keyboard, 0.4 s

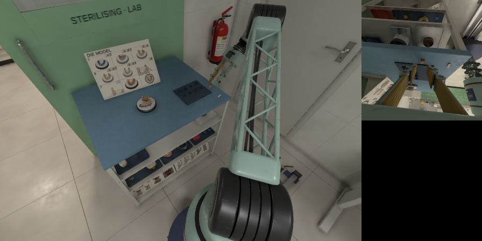R 234 708 964, -61 71 -36, 52 0 -86, 37. Base. Camera 761, 0 77 64, 100 0 0

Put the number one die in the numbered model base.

> f17 x9
